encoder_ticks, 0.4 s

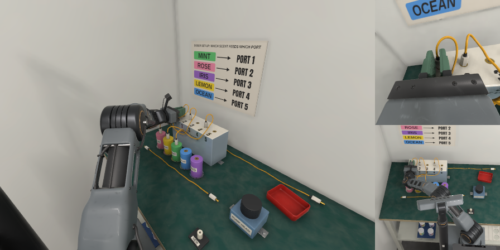R joints -54 47 74 -109 57 -54, 580 453 184, 100 1 -4, 1 -100 0, 13. Torso joints 430. Base. Camera 94 -205 530, 55 69 -47, 78 -63 -2
1438,2582,2889,809,2702,1429,13,430,0,0,2048

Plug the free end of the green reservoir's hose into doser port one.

1438,2593,2890,811,2700,1436,0,430,0,0,2048
